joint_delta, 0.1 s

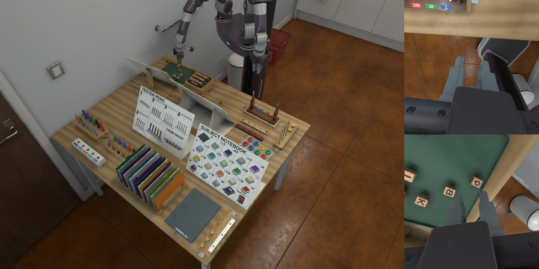R joints -18 38 37 77 -26 33 56, 466 -114 89, 4 -24 -97, -27 -94 22, 24. L joints 72 -3 20 129 -1 34 -51, 138 431 269, -1 0 -100, 35 -94 -1, 23. Torso joints 794. Base. Camera 1013 1646 1420, -24 -59 -77, -91 41 -3

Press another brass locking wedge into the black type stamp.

R564515535439431507765500 L499500500500499500501500 B500500500
